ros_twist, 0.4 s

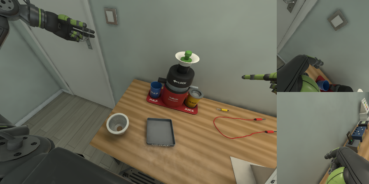R 525 -279 377, 78 25 -57, 31 -95 0, 72, tips 15 -12 123, 15 105 124, 6 44 75, -10 40 67, -21 39 60. L 477 400 469, 37 -89 -25, -72 -45 52, 96, tips 15 12 123, 24 -105 124, 6 -106 125, -10 -40 66, -21 -39 60. Base. Head 21 47. Camera 96 30 614, 64 24 -73, 36 -93 0

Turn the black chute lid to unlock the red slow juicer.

right_twist: {linear: {x: 0.002, y: 0.000, z: 0.000}, angular: {x: 0.00, y: 0.00, z: 0.00}}
right_gripper: {position: 0.072}
right_thumb: {thumb_x: 0.000, thumb_y: 0.000, thumb_z: 0.000}
right_index: {index_x: 0.000, index_y: 0.000, index_z: 0.000}
right_middle: {middle_x: 0.000, middle_y: 0.000, middle_z: 0.000}
right_ring: {ring_x: 0.000, ring_y: 0.000, ring_z: 0.000}
right_little: {little_x: 0.000, little_y: 0.000, little_z: 0.000}
left_twist: {linear: {x: 0.210, y: -0.187, z: -0.174}, angular: {x: 0.00, y: -0.44, z: -0.58}}
left_gripper: {position: 0.096}
left_thumb: {thumb_x: 0.000, thumb_y: 0.000, thumb_z: 0.000}
left_index: {index_x: 0.000, index_y: 0.000, index_z: 0.000}
left_middle: {middle_x: 0.000, middle_y: 0.000, middle_z: 0.000}
left_ring: {ring_x: 0.000, ring_y: 0.000, ring_z: 0.000}
left_little: {little_x: 0.000, little_y: 0.000, little_z: 0.000}
cmd_vel: {linear: {x: 0.000, y: 0.000}, angular: {z: 0.000}}
head: {pan: 0.00, tilt: 0.00}
